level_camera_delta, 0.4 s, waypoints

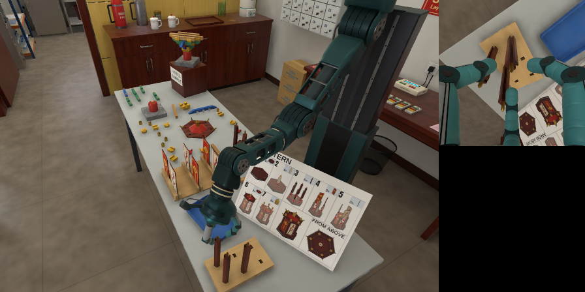R 10 688 448, 0 100 0, 53 0 85, 46, tips 0 -31 152, 27 16 153, -27 16 153. Base. Camera 896, 1 62 78, 100 -2 0

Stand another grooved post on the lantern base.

R501545499500500500464t500518500i483490500m518490500 B500500500
